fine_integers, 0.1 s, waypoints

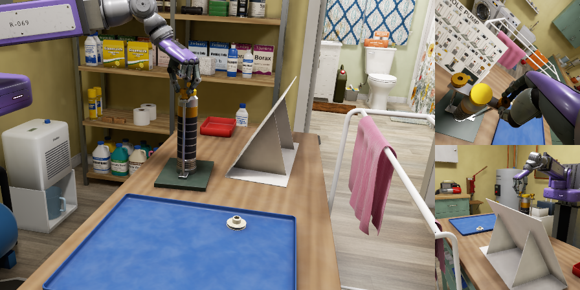R 628 163 285, -1 -1 -100, 100 -7 -1, 19, tips 15 30 122, 24 65 123, 6 64 123, -8 28 67, -17 30 58. Base. Camera 908 -838 503, -17 92 -34, 98 19 5
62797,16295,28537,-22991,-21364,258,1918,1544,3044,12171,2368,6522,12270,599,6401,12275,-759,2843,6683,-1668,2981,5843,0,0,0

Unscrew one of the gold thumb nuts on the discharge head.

62829,16282,28530,-14195,-28034,110,418,1556,4406,11678,2255,5762,12100,590,5643,11997,-855,2865,6299,-1674,3138,5692,-48,-67,2
